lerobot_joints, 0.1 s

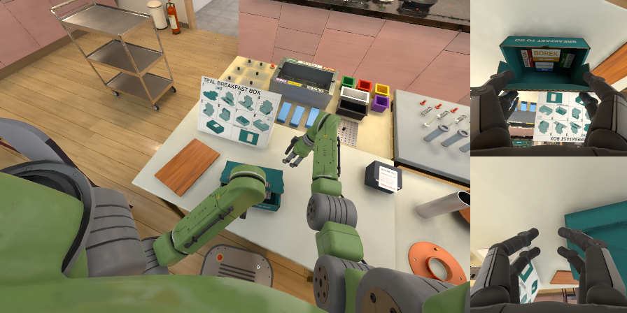R joints 1 11 45 43 154 121 -29, 581 -138 899, 0 26 -97, -98 19 5, 30, tips 18 -23 146, 18 23 146, -18 23 147, -18 -23 147. L joints -45 -54 78 95 30 -129 -4, 354 24 1008, 38 1 -93, -1 100 0, 110, tips 18 63 147, 18 -63 146, -18 -63 147, -18 63 147. Torso joints 777. Base. Camera 101 14 1610, 52 11 -85, 21 -98 0
{"right_j1.pos": 0.5, "right_j2.pos": 10.6, "right_j3.pos": 45.4, "right_j4.pos": 42.6, "right_j5.pos": 153.5, "right_j6.pos": 121.2, "right_j7.pos": -28.7, "right_grip.pos": 24, "right_thumb_x.pos": 18.1, "right_thumb_y.pos": -23.0, "right_thumb_z.pos": 146.2, "right_index_x.pos": 18.4, "right_index_y.pos": 22.8, "right_index_z.pos": 146.4, "right_middle_x.pos": -18.4, "right_middle_y.pos": 22.6, "right_middle_z.pos": 146.7, "right_ring_x.pos": -18.4, "right_ring_y.pos": -22.9, "right_ring_z.pos": 146.5, "left_j1.pos": -44.7, "left_j2.pos": -54.1, "left_j3.pos": 77.7, "left_j4.pos": 95.4, "left_j5.pos": 30.1, "left_j6.pos": -128.7, "left_j7.pos": -4.5, "left_grip.pos": 87, "left_thumb_x.pos": 18.1, "left_thumb_y.pos": 63.0, "left_thumb_z.pos": 146.7, "left_index_x.pos": 18.4, "left_index_y.pos": -63.2, "left_index_z.pos": 146.5, "left_middle_x.pos": -18.4, "left_middle_y.pos": -63.2, "left_middle_z.pos": 146.8, "left_ring_x.pos": -18.4, "left_ring_y.pos": 63.3, "left_ring_z.pos": 146.7, "t1.pos": 777.1, "forward.pos": 0.0, "left.pos": 0.0, "turn_left.pos": 0.0}

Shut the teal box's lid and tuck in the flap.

{"right_j1.pos": -4.4, "right_j2.pos": 17.0, "right_j3.pos": 39.0, "right_j4.pos": 39.2, "right_j5.pos": 157.9, "right_j6.pos": 114.9, "right_j7.pos": -28.9, "right_grip.pos": 24, "right_thumb_x.pos": 18.1, "right_thumb_y.pos": -23.6, "right_thumb_z.pos": 146.9, "right_index_x.pos": 18.4, "right_index_y.pos": 23.8, "right_index_z.pos": 146.5, "right_middle_x.pos": -18.4, "right_middle_y.pos": 23.6, "right_middle_z.pos": 146.1, "right_ring_x.pos": -18.4, "right_ring_y.pos": -23.3, "right_ring_z.pos": 146.7, "left_j1.pos": -45.7, "left_j2.pos": -56.7, "left_j3.pos": 77.2, "left_j4.pos": 94.7, "left_j5.pos": 32.5, "left_j6.pos": -128.3, "left_j7.pos": -2.3, "left_grip.pos": 87, "left_thumb_x.pos": 18.2, "left_thumb_y.pos": 62.9, "left_thumb_z.pos": 146.8, "left_index_x.pos": 18.4, "left_index_y.pos": -63.2, "left_index_z.pos": 147.2, "left_middle_x.pos": -18.4, "left_middle_y.pos": -62.7, "left_middle_z.pos": 147.3, "left_ring_x.pos": -18.4, "left_ring_y.pos": 63.1, "left_ring_z.pos": 147.1, "t1.pos": 777.0, "forward.pos": 0.0, "left.pos": 0.0, "turn_left.pos": 0.0}
